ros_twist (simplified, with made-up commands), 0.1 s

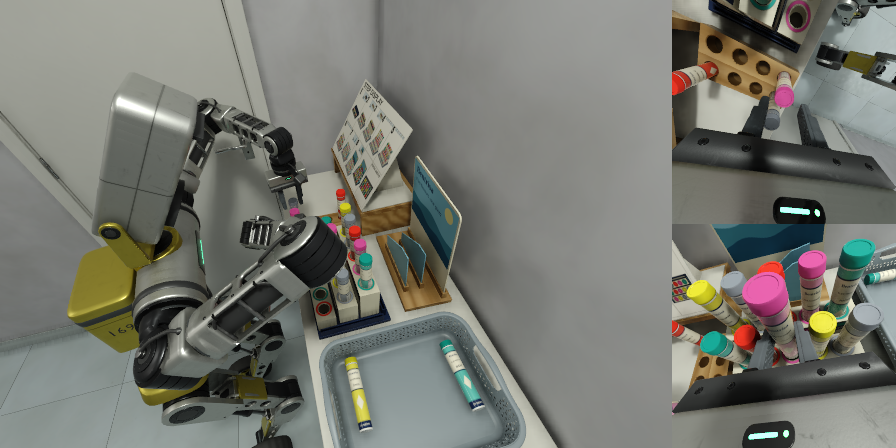R 406 -21 191, 83 -11 -54, -13 -99 0, 28. L 363 199 198, 0 0 -100, -100 -2 0, 41. Base. Camera 257 -520 791, 23 67 -70, 92 -39 -8

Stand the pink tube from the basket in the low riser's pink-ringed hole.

right_twist: {linear: {x: 0.000, y: 0.000, z: 0.000}, angular: {x: 0.00, y: 0.00, z: 0.00}}
right_gripper: {position: 0.000}
left_twist: {linear: {x: 0.000, y: 0.000, z: 0.000}, angular: {x: 0.00, y: 0.00, z: 0.00}}
left_gripper: {position: 0.041}
cmd_vel: {linear: {x: 0.000, y: 0.000}, angular: {z: 0.00}}
